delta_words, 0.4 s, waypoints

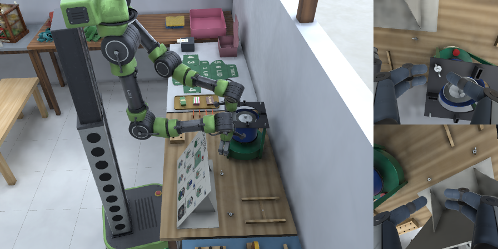R 145 1098 1094, 0 100 0, -37 0 -93, 30, tips 0 -24 130, 12 23 131, -12 23 131. L 177 1061 1254, 0 100 -2, 0 2 100, 34, tips 0 28 130, 12 -23 130, -12 -23 130. Base. Camera 1327, -2 65 76, 100 4 0

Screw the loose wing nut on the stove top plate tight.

R away 1 tipaway 0 open 1t500500500i500500500m500500500 L right 2 down 6 away 4 tipaway 1 ccw 6 close 1t500497500i500499500m500499500 B500500500
